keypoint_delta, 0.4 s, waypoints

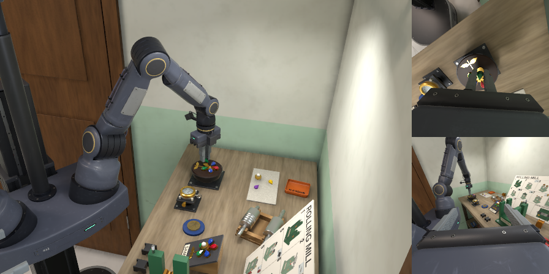R -394 599 526, 69 7 72, 72 1 -70, 110. L 10 788 1159, 0 100 0, 76 0 66, 15. Camera 876, 1 52 86, 100 -2 0

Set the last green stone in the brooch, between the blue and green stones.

R500500500 L501518500496499497503500503
